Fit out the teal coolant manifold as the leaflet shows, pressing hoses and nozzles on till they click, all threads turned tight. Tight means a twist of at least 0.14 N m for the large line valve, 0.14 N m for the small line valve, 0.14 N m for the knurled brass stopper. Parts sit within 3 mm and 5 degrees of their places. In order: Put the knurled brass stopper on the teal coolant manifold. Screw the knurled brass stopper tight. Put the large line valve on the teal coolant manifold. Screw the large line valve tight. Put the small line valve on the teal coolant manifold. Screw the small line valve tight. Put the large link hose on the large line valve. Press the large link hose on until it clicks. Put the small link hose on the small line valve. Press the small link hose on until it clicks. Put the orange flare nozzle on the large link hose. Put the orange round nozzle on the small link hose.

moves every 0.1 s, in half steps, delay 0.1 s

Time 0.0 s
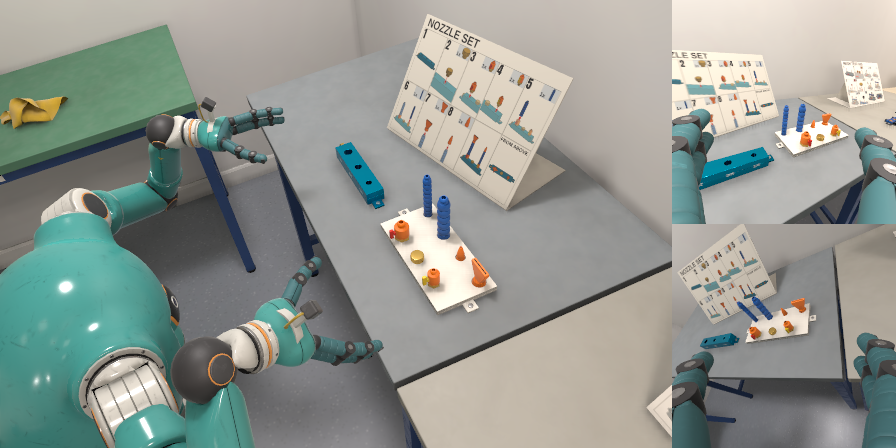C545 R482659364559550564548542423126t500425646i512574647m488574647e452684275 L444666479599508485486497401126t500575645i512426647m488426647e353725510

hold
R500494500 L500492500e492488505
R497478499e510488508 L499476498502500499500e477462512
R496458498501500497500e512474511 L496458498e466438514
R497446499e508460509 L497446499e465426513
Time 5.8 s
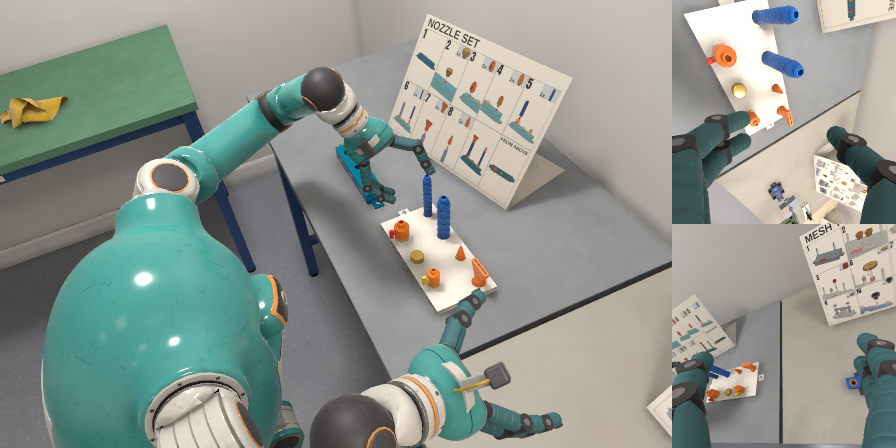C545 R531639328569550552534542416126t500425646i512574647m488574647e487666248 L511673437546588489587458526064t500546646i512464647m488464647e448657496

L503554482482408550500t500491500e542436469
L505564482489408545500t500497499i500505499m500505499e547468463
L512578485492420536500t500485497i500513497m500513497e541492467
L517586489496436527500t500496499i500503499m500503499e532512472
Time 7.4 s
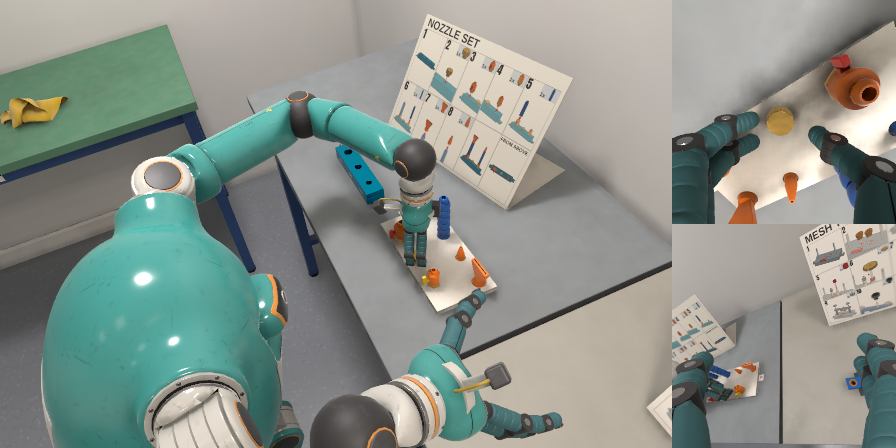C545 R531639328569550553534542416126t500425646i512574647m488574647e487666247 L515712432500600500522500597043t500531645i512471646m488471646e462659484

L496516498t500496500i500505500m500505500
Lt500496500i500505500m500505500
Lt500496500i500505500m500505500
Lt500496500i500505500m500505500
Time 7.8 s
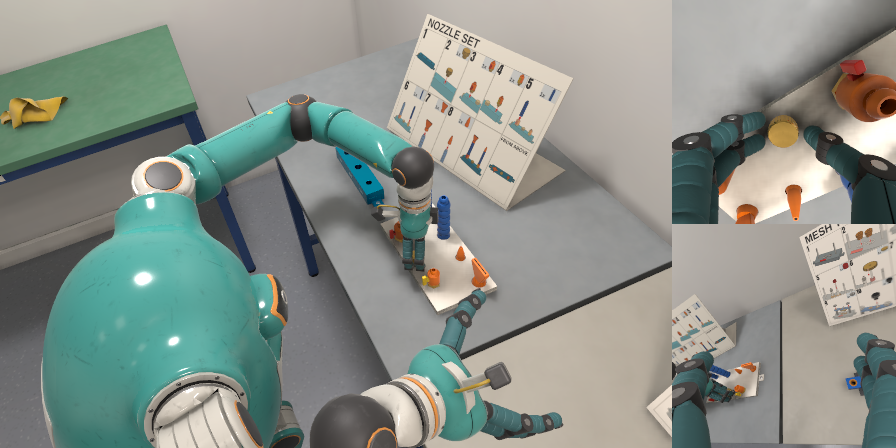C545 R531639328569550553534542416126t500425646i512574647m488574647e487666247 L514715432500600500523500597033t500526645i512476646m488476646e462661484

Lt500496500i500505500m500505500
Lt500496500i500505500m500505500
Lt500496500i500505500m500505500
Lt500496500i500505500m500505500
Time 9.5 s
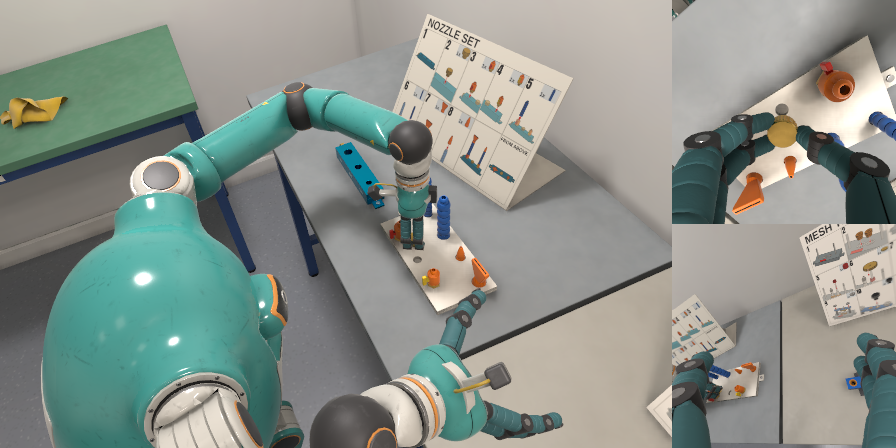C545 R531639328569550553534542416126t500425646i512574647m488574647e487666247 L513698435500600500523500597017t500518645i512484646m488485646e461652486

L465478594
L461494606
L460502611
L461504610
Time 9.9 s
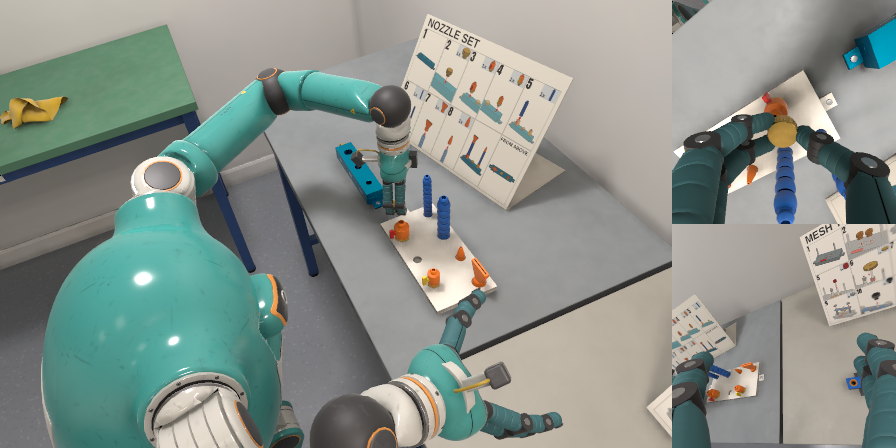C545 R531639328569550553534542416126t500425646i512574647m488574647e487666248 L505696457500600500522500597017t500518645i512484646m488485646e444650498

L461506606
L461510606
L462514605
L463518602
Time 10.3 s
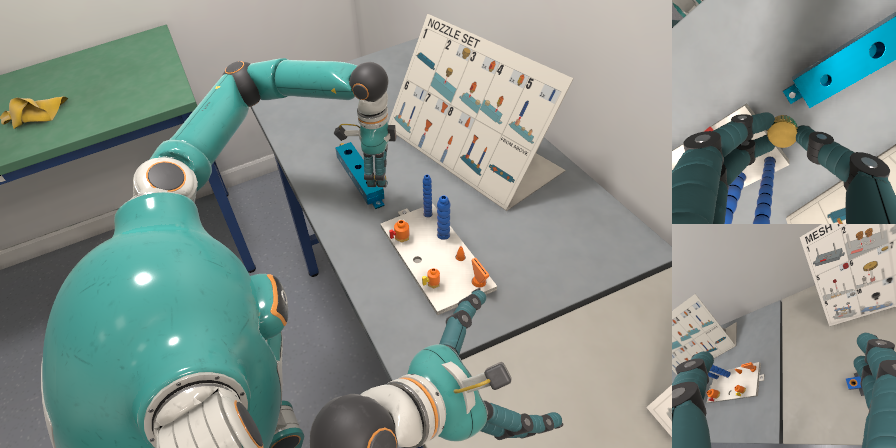C545 R531639328569550553534542416126t500425646i512574647m488574647e487666247 L496698479500600500523500597017t500518645i512484646m488485646e427649505

L464518599
L468516591
L476514570
L484510546
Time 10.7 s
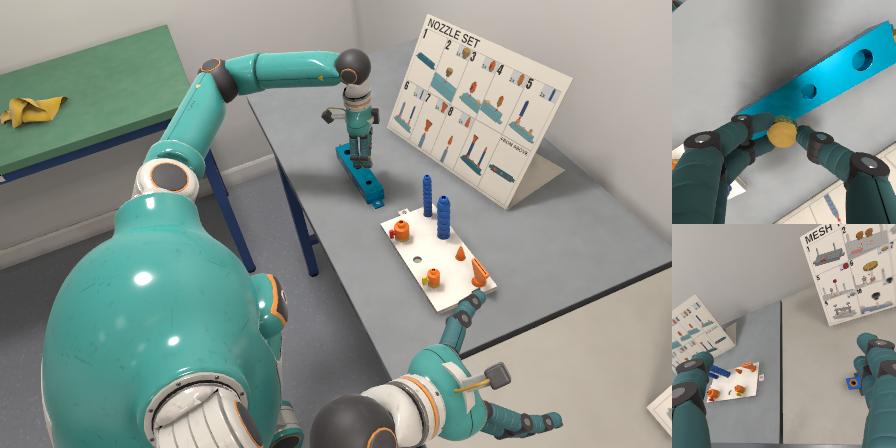C545 R531639328569550553534542416126t500425646i512574647m488574647e487666247 L489701498500600500523500597017t500518645i512484646m488485646e416648508

L491504523
hold
hold
hold
L492510505
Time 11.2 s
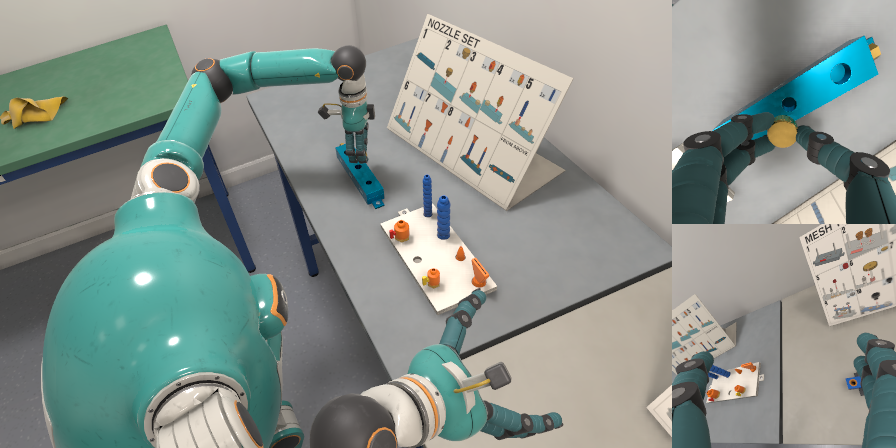C545 R531639328569550553534542416126t500425646i512574647m488574647e487666247 L488702501500600500523500597017t500518645i512484646m488485646e414647508

L484520512498500501500
L485524514
L491520508498500501500
L497518502
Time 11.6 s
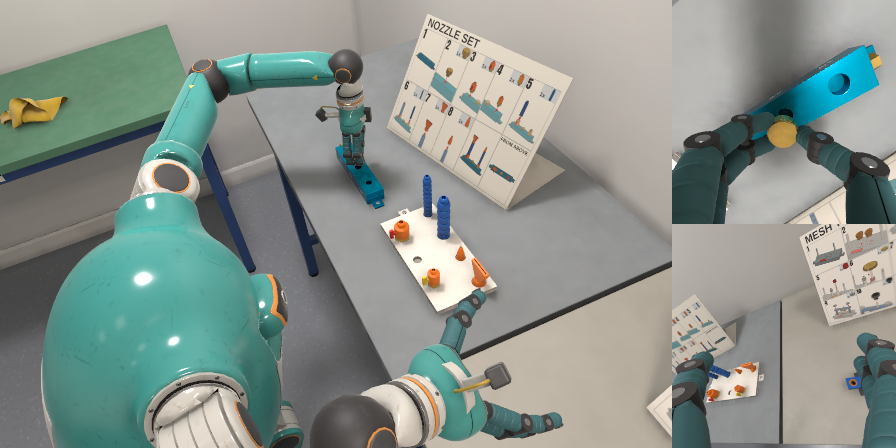C545 R531639328569550553534542416126t500425646i512574647m488574647e487666247 L486705503499600499523501597017t500518645i512484646m488485646e412648509

L500514500e500498500
L500512500
L500510500
L500508500502500499500
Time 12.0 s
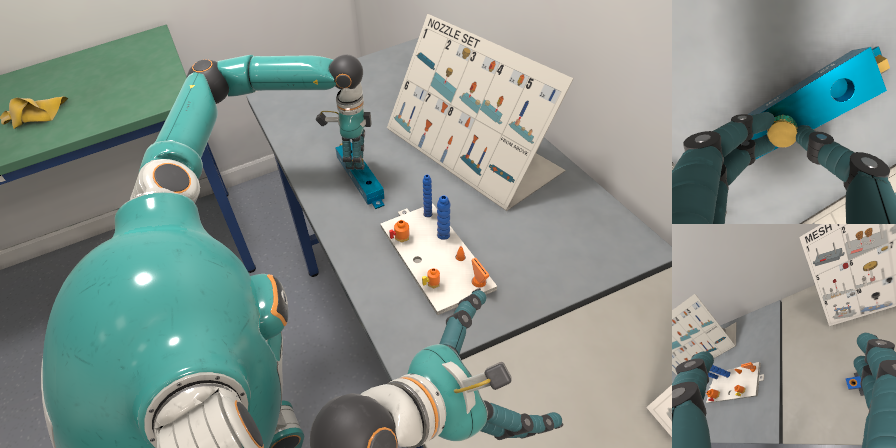C545 R531639328569550553534542416126t500425646i512574647m488574647e487666247 L485709504499600499523501597016t500518645i512484646m488486646e412648509

hold
L500504500502500499500
hold
hold
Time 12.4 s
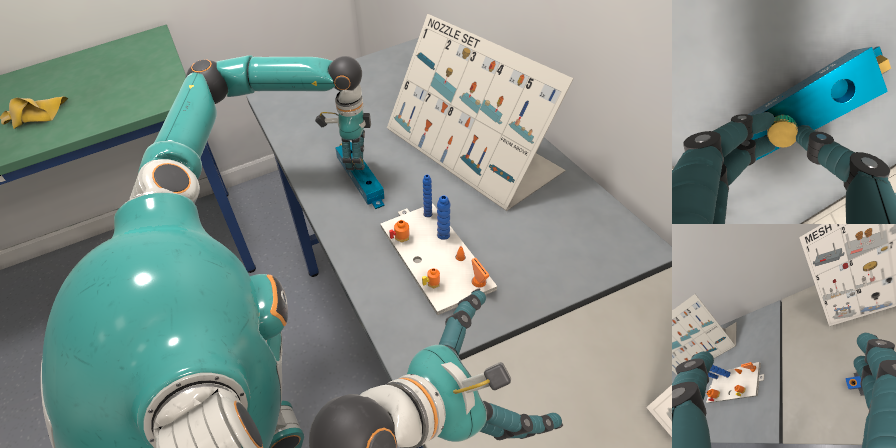C545 R531639328569550553534542416126t500425646i512574647m488574647e487666247 L485709504500600500523500597016t500518645i512484646m488486646e411648509

L502504499500546500500
L502504499500590500500
L502504499502608499500
L502504499502610499500
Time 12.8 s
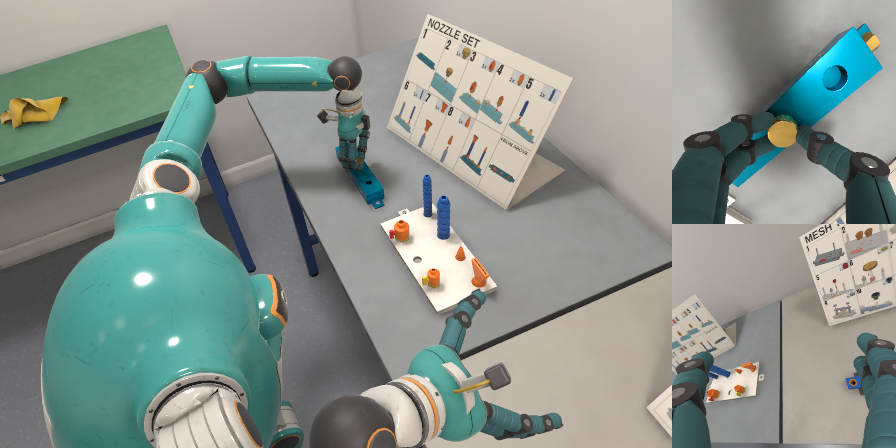C545 R531639328569550553534542416126t500425646i512574647m488574647e487666247 L485709503500600500560500580016t500518644i512483646m488486646e411648509

L502504499502612499500
L502504499502610499500
L502504499502610499500
L502504499500610500500e500498500
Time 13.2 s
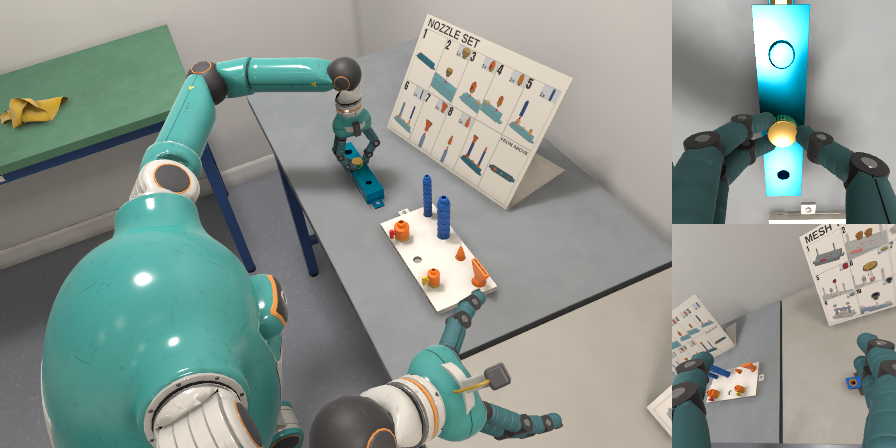C545 R531639328569550553534542416126t500425646i512574647m488574647e487666247 L485709503500600500599500512016t500518644i512483646m488486646e411649509

L502504499500610500500
L502504499502610499500
L502504499502612499500
L502502499500612500500
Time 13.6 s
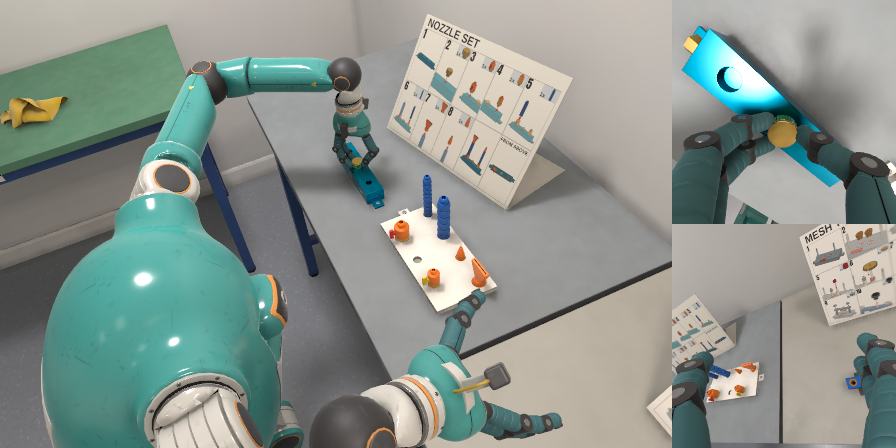C545 R531639328569550553534542416126t500425646i512574647m488574647e487666248 L485709503500600500583500445016t500518644i512483646m488486646e411649509

L502502499500610500500
L503502501500610500500
L503502501499610498500
L503502501499610498500e500498500
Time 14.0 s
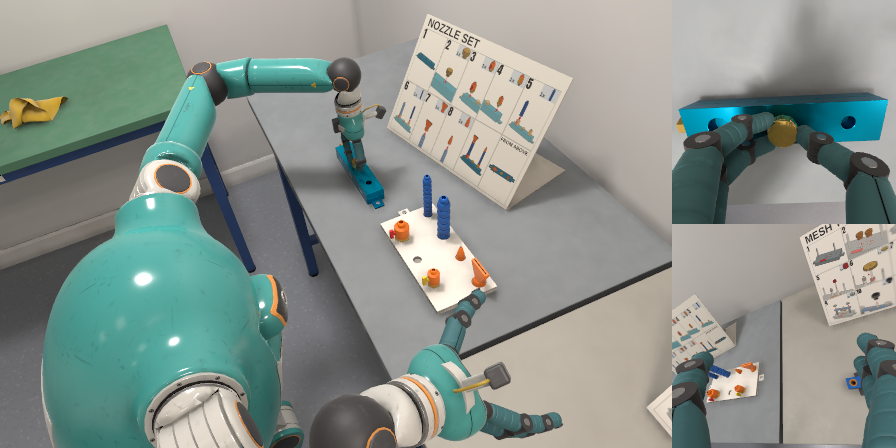C545 R531639328569550553534542416126t500425646i512574647m488574647e487666248 L485709503499600501518501402016t500518645i512484646m488486646e411649509

L503502501500610500500
L503502498500610500500
L503502498500612500500
L503502498500612500500
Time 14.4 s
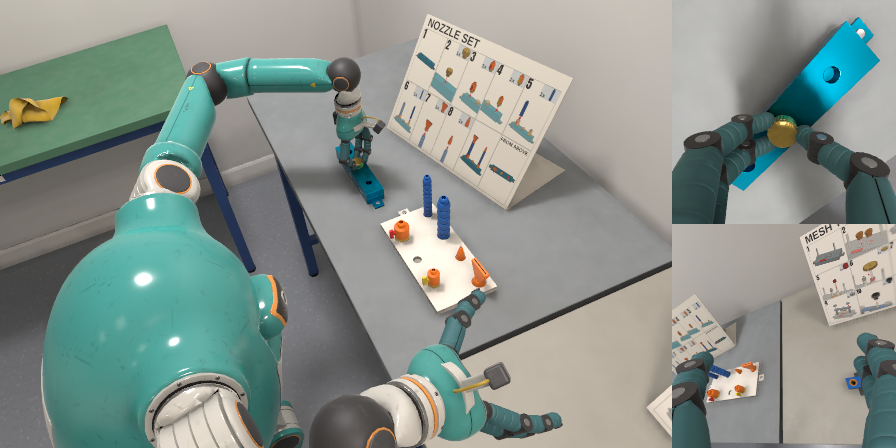C545 R531639328569550553534542416126t500425646i512574647m488574647e487666248 L485709503500600500433500425016t500518645i512484646m488486646e411649509

L503502498500610500500
L503500498500602500500
L503500498500566500500
hold
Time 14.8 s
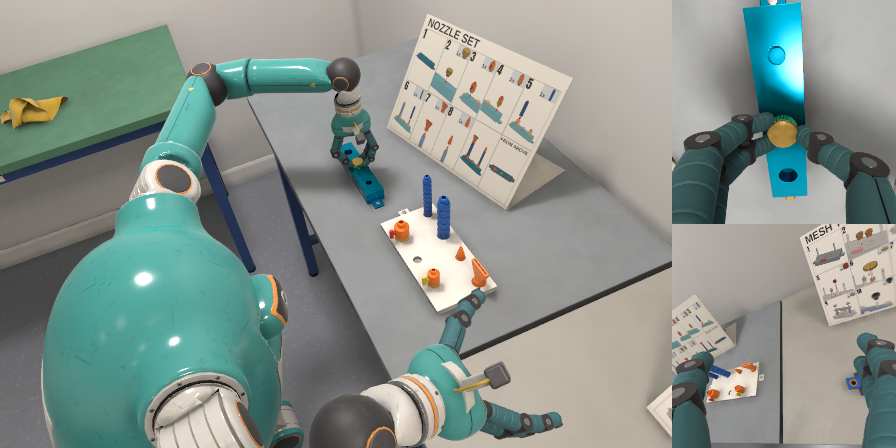C545 R531639328569550553534542416126t500425646i512574647m488574647e487666248 L485709504500600501400500491016t500518645i512484646m488486646e411650509

L503500498500506500500
hold
hold
Lt500484494i500514495m500511496
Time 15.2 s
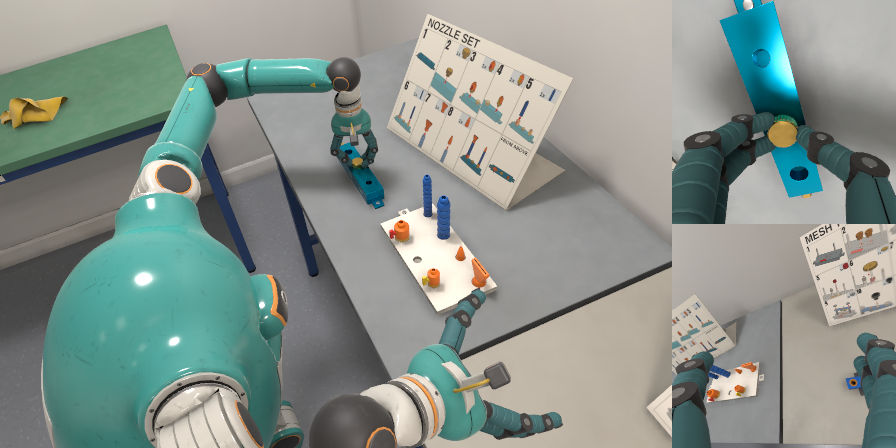C545 R531639328569550553534542416126t500425646i512574647m488574647e487666248 L485709504500600501400500496017t500519645i512484646m488486646e411650509

L502498496t500494498i500505498m500504499
Lt500501500i500499500m500499500
L502496496497494499500t500502500i500498500m500498500
L501498497497454499500t500503500i500497500m500497500e502490499
L501498497500412500500t500503500i500496500m500496500
L499500498500392500500t500504500i500494500m500493500
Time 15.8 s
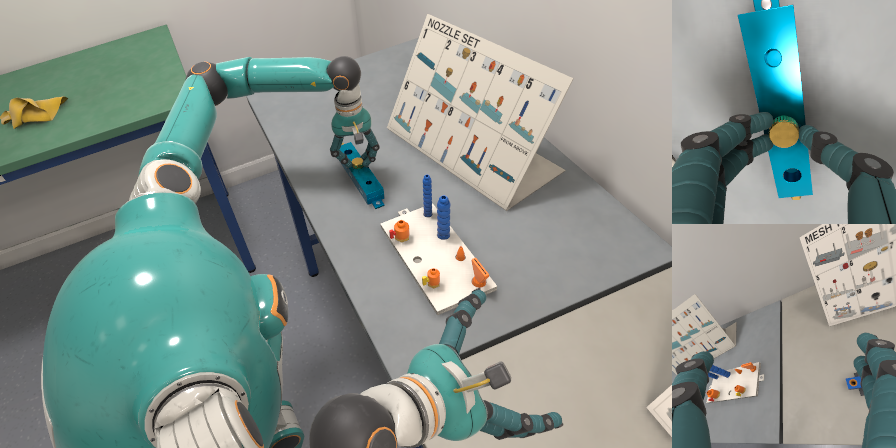C545 R531639328569550553534542416126t500425646i512574647m488574647e487666247 L485708503500600500407500463024t500523645i512481646m488482646e411649509

L499502498498390501500
L500500500498388501500t500501500
L500500500500388500500
L499500498500388500500
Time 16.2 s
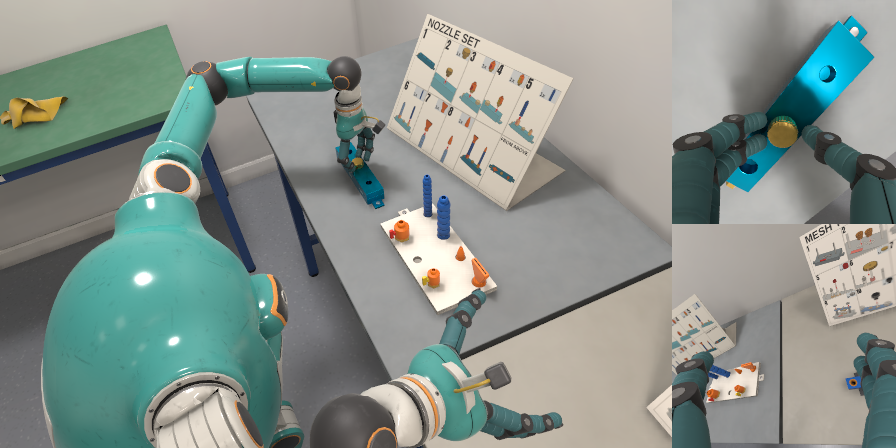C545 R531639328569550553534542416126t500425646i512574647m488574647e487666247 L485709503500600500454500411032t500525645i512476646m488477646e411649509

L501500497500388500500
L502500499500388500500
L503500501499390498500
L501500502499388498500
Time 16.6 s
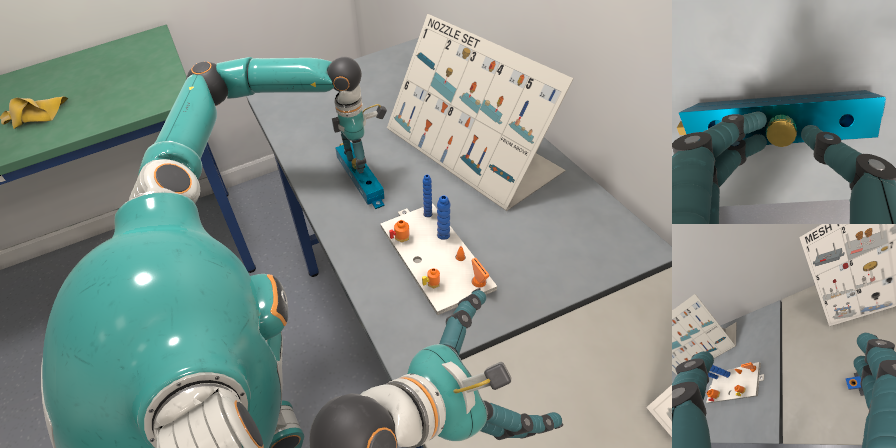C545 R531639328569550553534542416126t500425646i512574647m488574647e487666247 L485709503500600500544500410032t500525645i512476646m488476646e411649509

L500500500500388500500e500494500
L502500499500388500500
L502500499498388501500
L501500502498388501500
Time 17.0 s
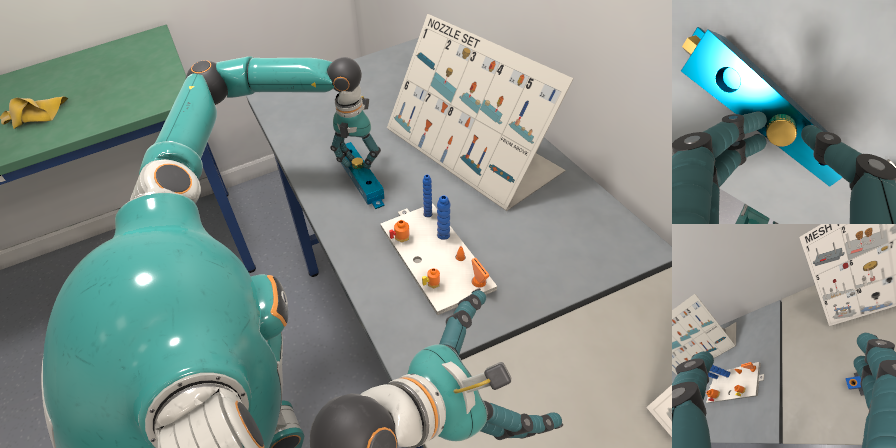C545 R531639328569550553534542416126t500425646i512574647m488574647e487666248 L485709503500600500596500472032t500525645i512476646m488476646e411648509

L501502502500388500500
L501500502500388500500
L500500500500388500500
L500500500500388500500e502492499
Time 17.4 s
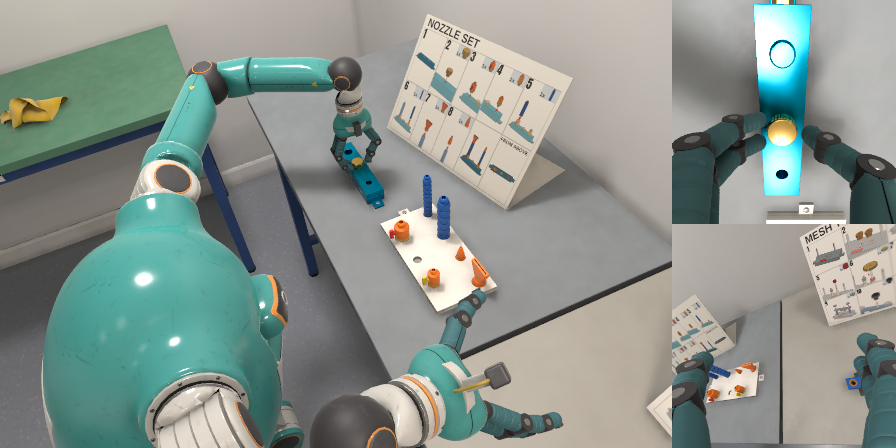C545 R531639328569550553534542416126t500425646i512574647m488574647e487666248 L486709503500600500585500552032t500525645i512476646m488476646e411649509

L501500502500390500500
L499500503499388498500
L498504501497388499500
L498500501498388501500
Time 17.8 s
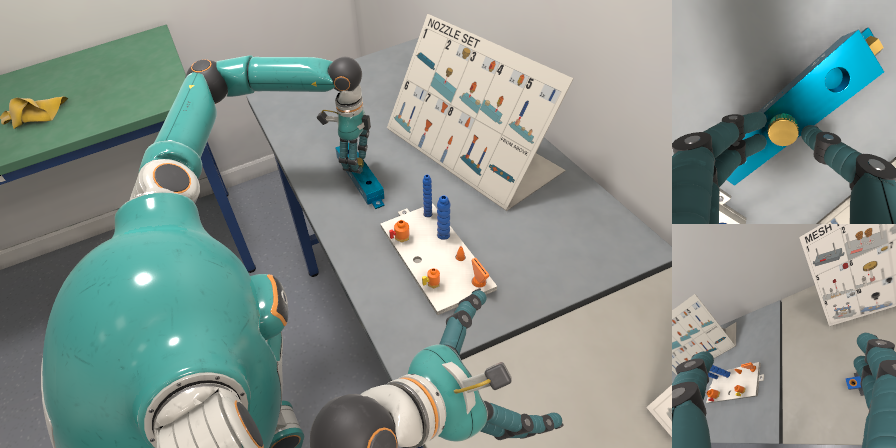C545 R531639328569550553534542416126t500425646i512574647m488574647e487666247 L485709503500600500520500598032t500525645i512476646m488476646e411648509

L501498502500396500500
L501500502500434500500
hold
hold
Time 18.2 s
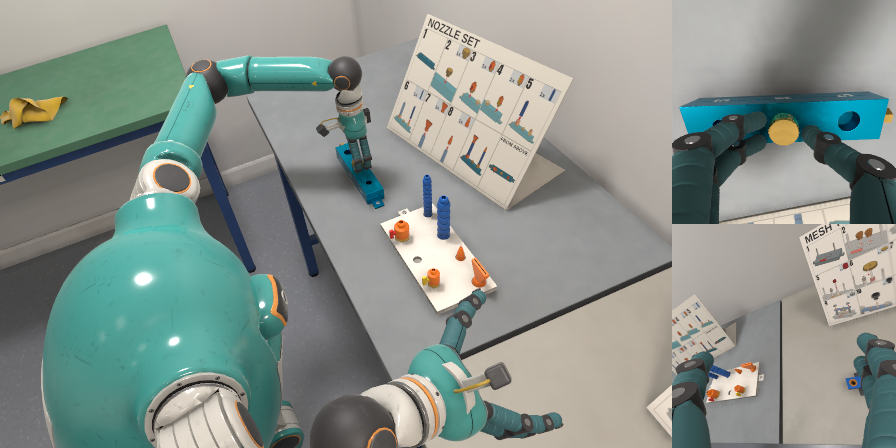C545 R531639328569550553534542416126t500425646i512574647m488574647e487666247 L486709504500600500470500595032t500525645i512476646m488476646e411648509

hold
Lt500495500i500504500m500504500
hold
Li500504500m500504500
Lt500495500i500504500m500505500
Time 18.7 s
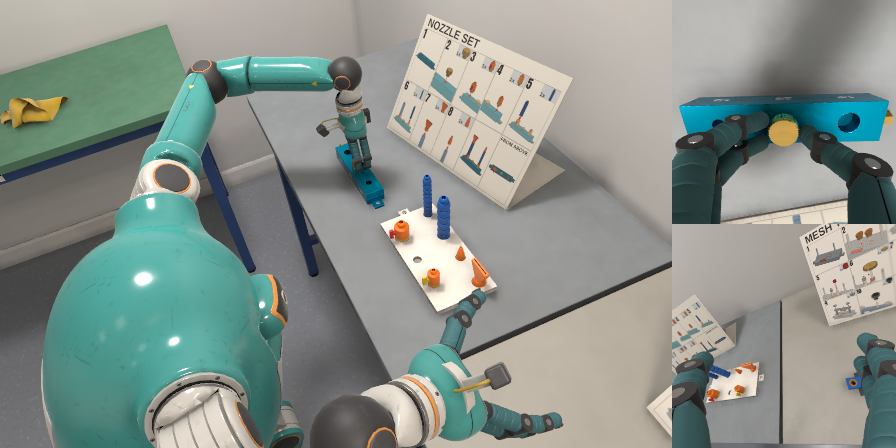C545 R531639328569550553534542416126t500425646i512574647m488574647e487666247 L485709504500600500470500596025t500521645i512479646m488479646e411648509

Lt500501500i500504500
Lt500501500i500504500m500504500
Li500499500m500505500
Li500499500
L500500500m500505500
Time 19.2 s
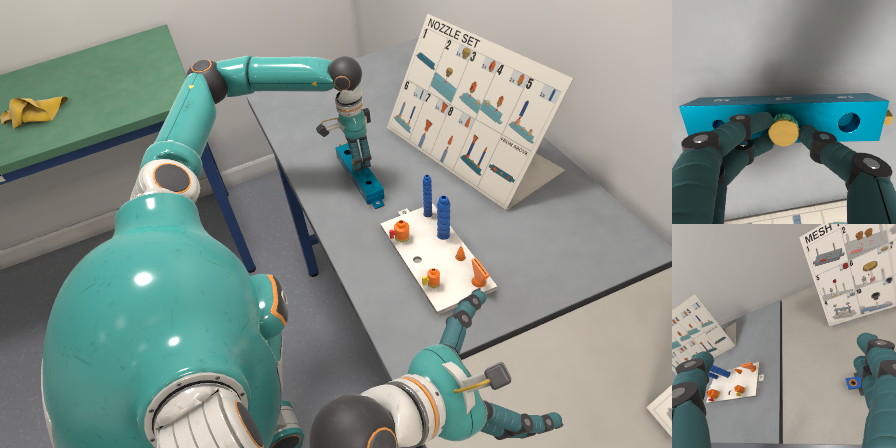C545 R531639328569550553534542416126t500425646i512574647m488574647e487666247 L486709504500600500471500596022t500522646i512481647m488485647e411648509

Lt500496499i500504499m500502499
Lt500490497i500508498m500506498
Lt500488496i500509497m500507497
L500500500500524500500m500508497
L499500498500568500500t500487495i500510497m500510496
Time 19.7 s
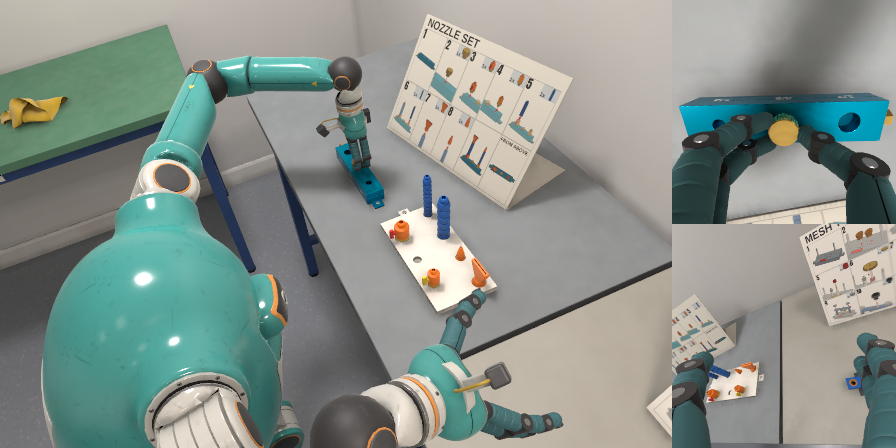C545 R531639328569550553534542416126t500425646i512574647m488574647e487666247 L486709504500600500477500597018t500519645i512483646m488486646e411648509

L499500498500598500500t500485494i500512496m500512495
L501500497502608499500m500511495
L500500500502610499500t500483493i500514495m500513495e500494500
L500498500502612499500
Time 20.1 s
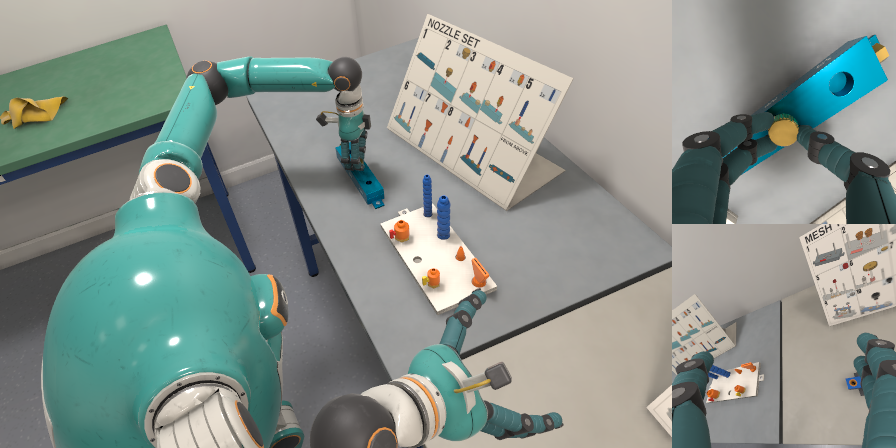C545 R531639328569550553534542416126t500425646i512574647m488574647e487666247 L486709503500600500542500591017t500519645i512483646m488487646e411649509

L500498500500612500500t500481492i500515494m500514494
L500498500500610500500t500479491i500517494m500516494
L500500500502610499500t500481492i500516494m500515494
L500500500502612499500t500480491i500518493m500516493
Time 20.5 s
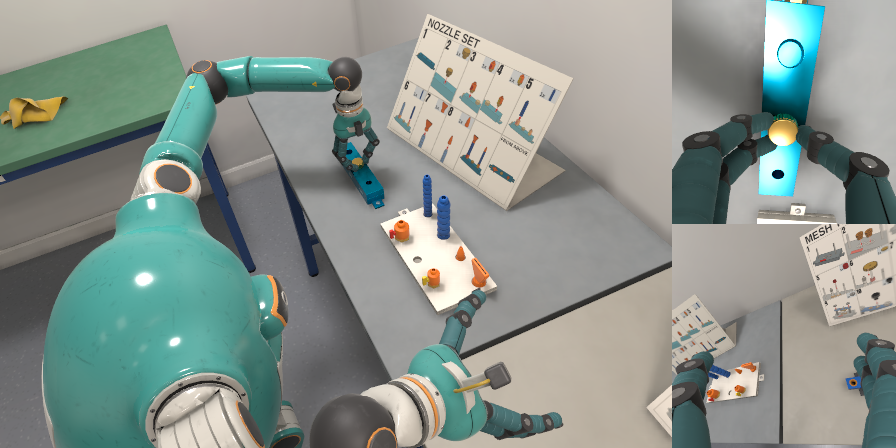C545 R531639328569550553534542416126t500425646i512574647m488574647e487666248 L485709503500600499595500531016t500518645i512483646m488487646e411648509

L500498500502612499500t500479490m500517492
L500500500502610499500
L500500500502610499500m500517493
L501498502500610500500e502492499
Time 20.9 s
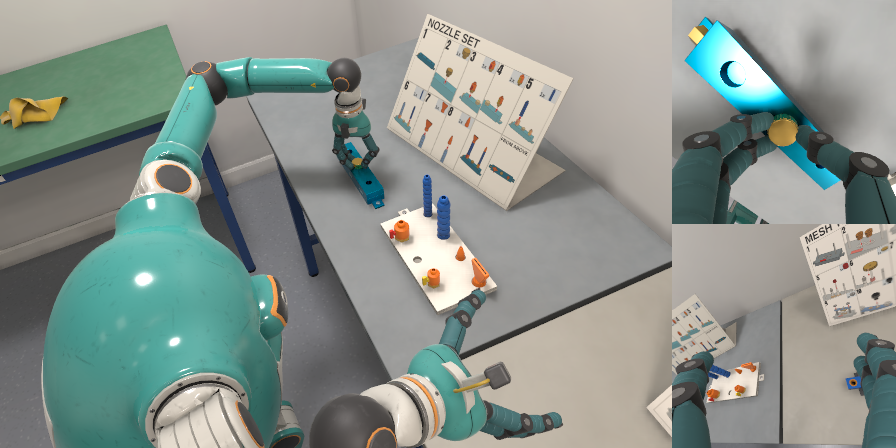C545 R531639328569550553534542416126t500425646i512574647m488574647e487666248 L485709503500600500582500443016t500518645i512483646m488487646e411649509

L501498502500612500500
L501498502502612499500
L503498501501612497500
L503498501499610498500
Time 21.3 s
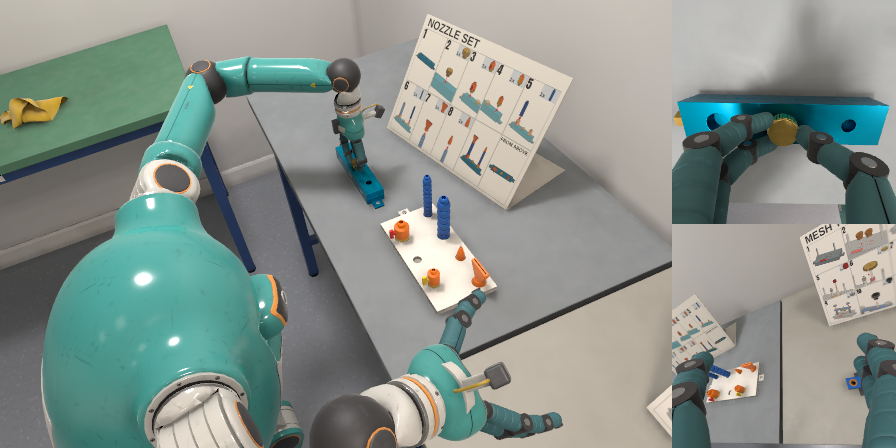C545 R531639328569550553534542416126t500425646i512574647m488574647e487666247 L484709503500600501524501403016t500518645i512483646m488487646e411648509

L503498501500610500500
L503498501500612500500
L504498500500612500500
L503498498500610500500
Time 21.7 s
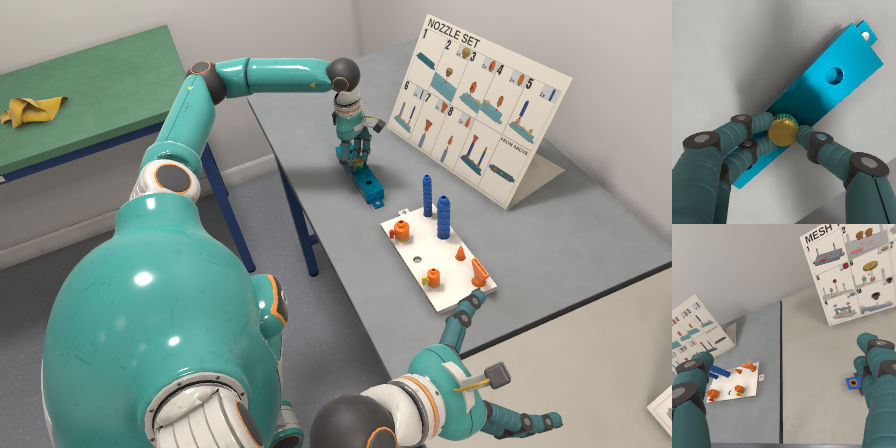C545 R531639328569550553534542416126t500425646i512574647m488574647e487666248 L484709504500600500437500422016t500518645i512483646m488487646e411649509

L503498498499610498500
L503498498499612498500
L503498498500586500500
L502498496500544500500
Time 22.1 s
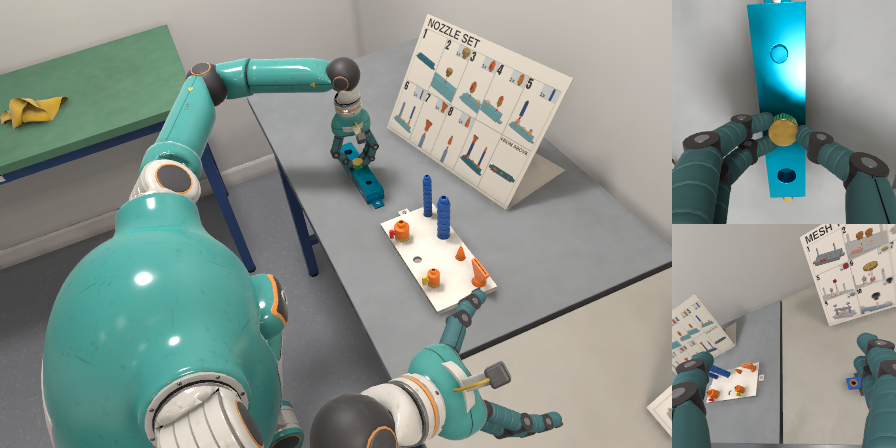C545 R531639328569550553534542416126t500425646i512574647m488574647e487666247 L485709504500600500401500486016t500518645i512483646m488487646e411650509

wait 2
Lt500484494i500514495m500512495
L502496496t500494498i500505498m500504498
L501494497t500501500i500499500m500499500
L501494497500492500500t500502500i500498500m500498500
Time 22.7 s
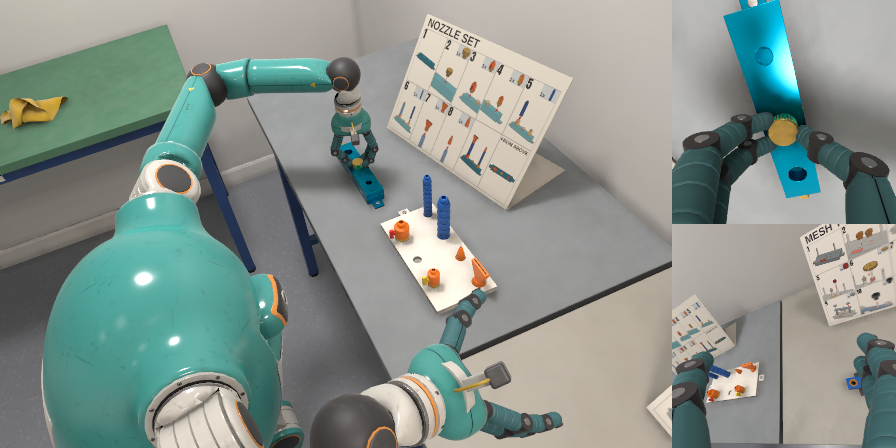C545 R531639328569550553534542416126t500425646i512574647m488574647e487666247 L485709504500600500400500492017t500519645i512483646m488486646e411650509

L500494496500454500500t500503500i500497500m500497500e502488499
L500498496500412500500t500504500i500496500m500496500
L501500497499392498500t500505500i500495500m500491500
L499504498497390499500m500491500
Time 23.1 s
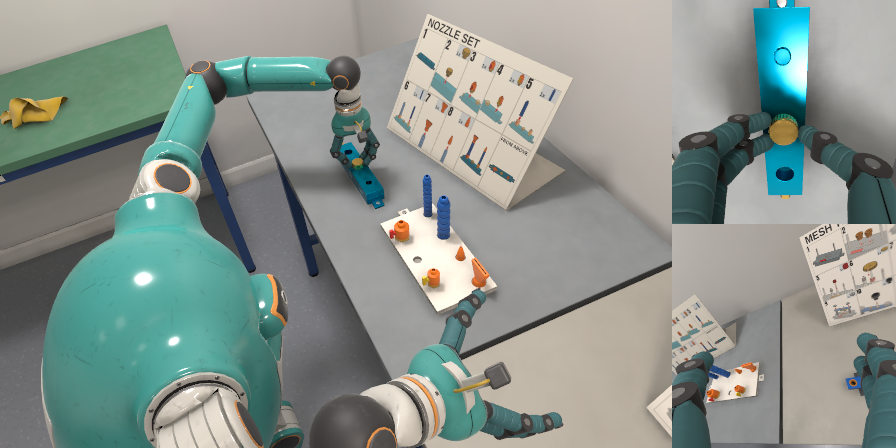C545 R531639328569550553534542416126t500425646i512574647m488574647e487666247 L485708503500600501413501451025t500523645i512479646m488482647e411648509

L498502501498388501500t500501500m500495500
L500500500498388501500
L501500497500390500500
L501500497500390500500
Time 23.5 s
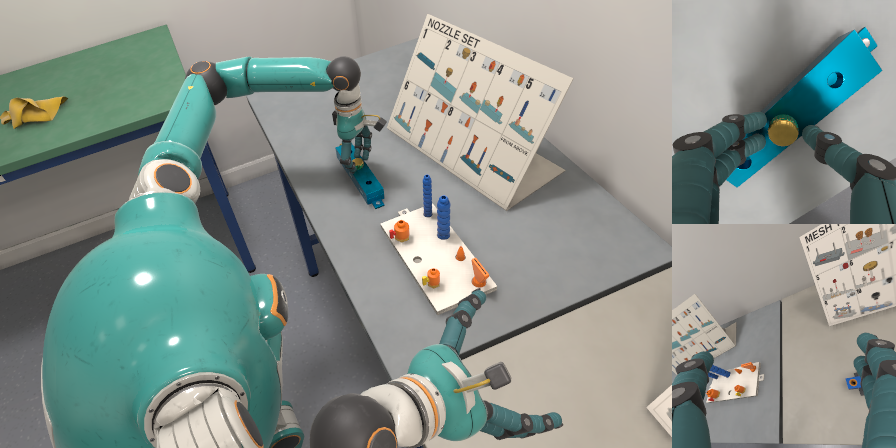C545 R531639328569550553534542416126t500425646i512574647m488574647e487666247 L485709503500600500477500403032t500525645i512476646m488476647e411649509

L502500499500390500500
L502500499500388500500
L502500499499388498500
L502500499499390498500e500494500
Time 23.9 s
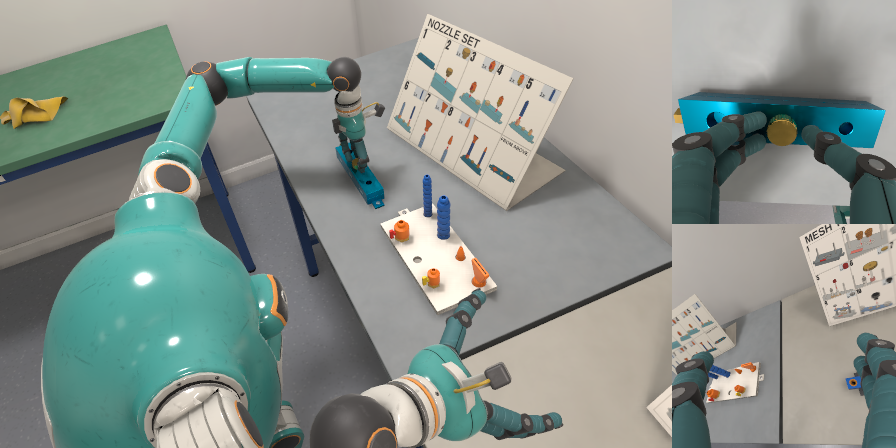C545 R531639328569550553534542416126t500425646i512574647m488574647e487666247 L485709503500600500547500412032t500525645i512476646m488476647e411649509

L501500502498390501500
L501500502498388501500
L501500502500388500500
L501500502500388500500
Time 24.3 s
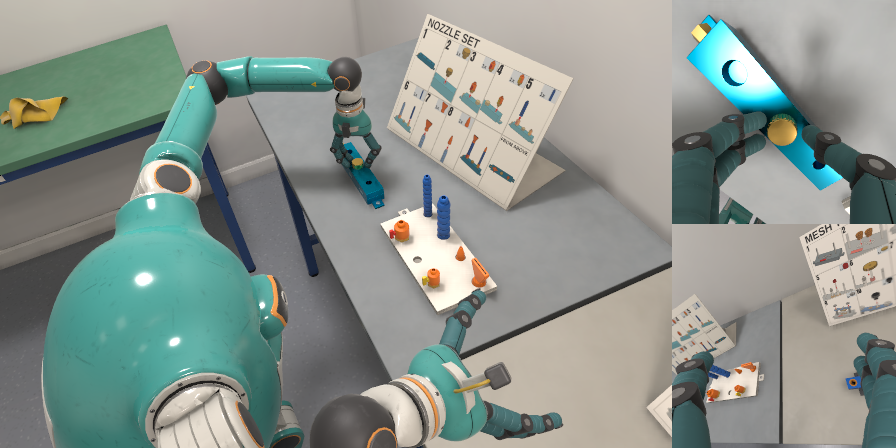C545 R531639328569550553534542416126t500425646i512574647m488574647e487666248 L485709503500600500599500485032t500525645i512476646m488476647e411648509

L500500500500390500500
L500500500500390500500
L501502502500390500500e497494499
L501500502497388499500
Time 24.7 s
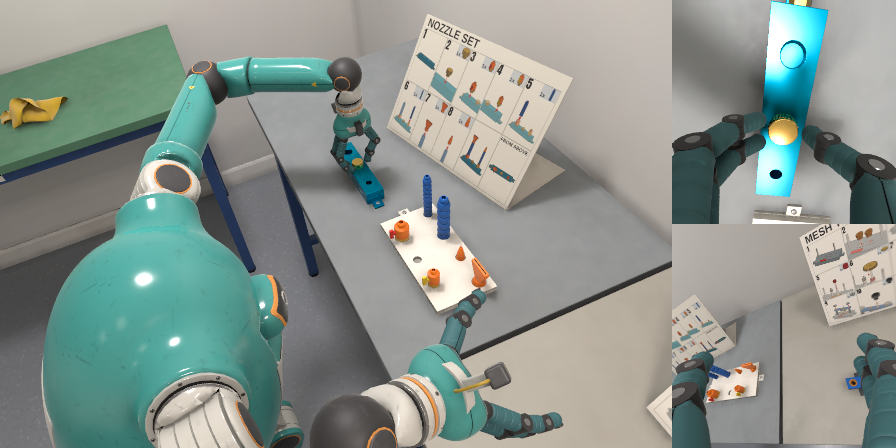C545 R531639328569550553534542416126t500425646i512574647m488574647e487666247 L485709503500600501579500562032t500525645i512476646m488476647e411648509

L501500502497388499500
L498502501500390500500
L498500501500390500500
L498500501500396500500
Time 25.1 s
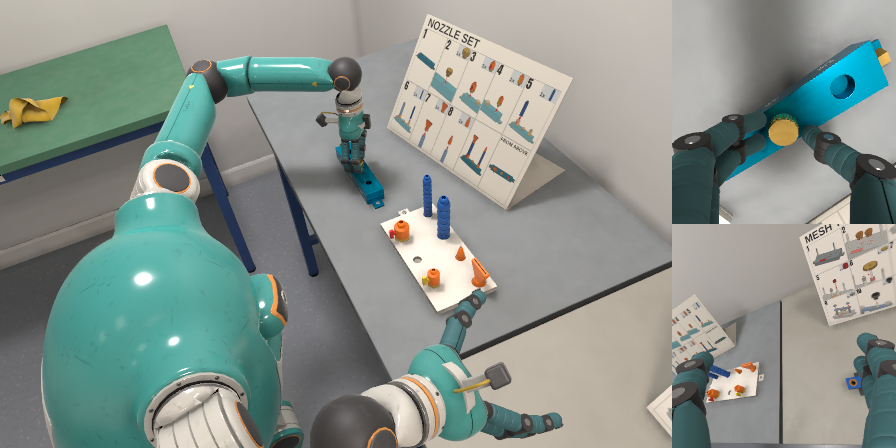C545 R531639328569550553534542416126t500425646i512574647m488574647e487666247 L486709503500600500518500598032t500525645i512476646m488476647e411648509

L500500500498434501500
L500500500500476500500
L501500502500496500500
hold
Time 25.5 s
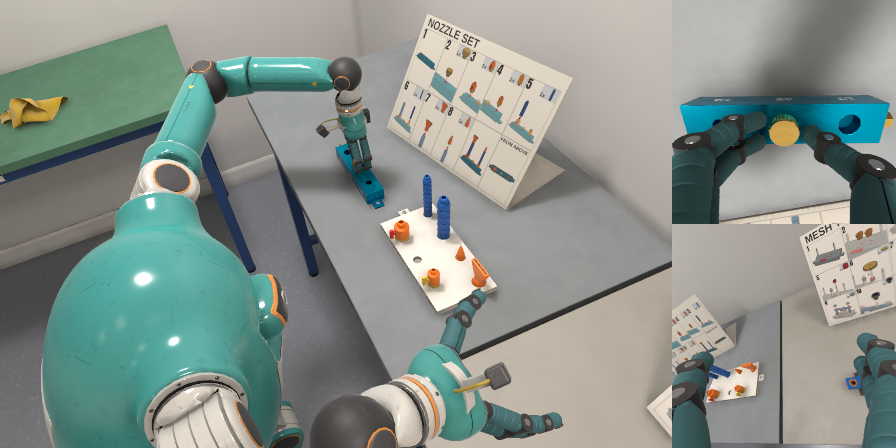C545 R531639328569550553534542416126t500425646i512574647m488574647e487666247 L485709504500600500469500595032t500525645i512476646m488476647e411648509

hold
Lt500496500i500504500m500504500
Lt500495500i500505500m500505500
Lm500505500
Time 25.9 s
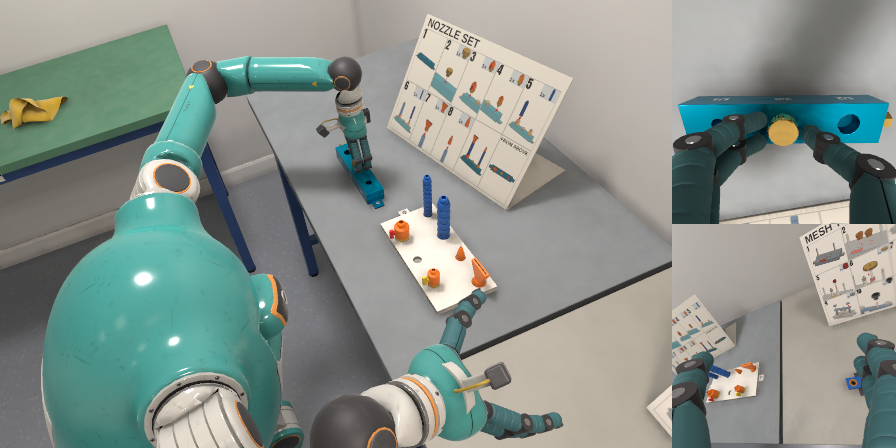C545 R531639328569550553534542416126t500425646i512574647m488574647e487666247 L485709504500600500469500595027t500522645i512478646m488478647e411648509

Lt500495500i500505500m500505500
Lt500495500i500505500m500505500
Lt500501500i500505500m500505500
Lt500501500i500499500m500505500
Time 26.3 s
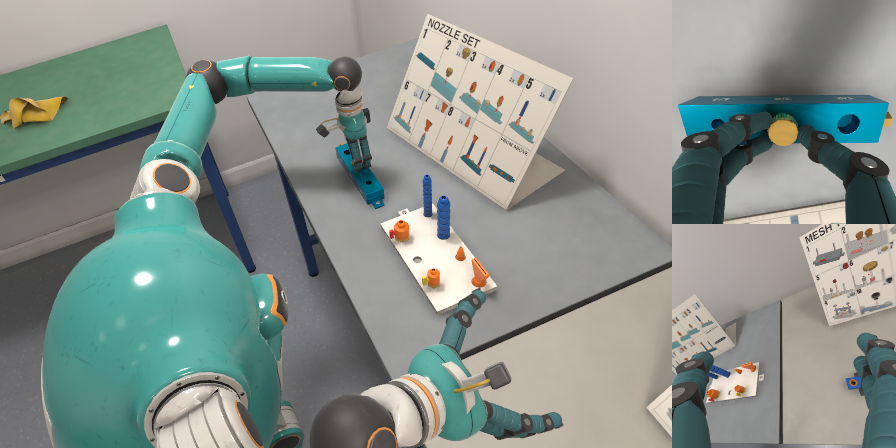C545 R531639328569550553534542416126t500425646i512574647m488574647e487666247 L485709504500600500469500595021t500521646i512482647m488484647e411648509

Lm500506500
L500500500t500489497i500507498m500505498
Lt500481493i500514495m500511495
L500500500500508500500t500483494i500512496m500509496
L499500498500546500500t500483493i500512495m500510495
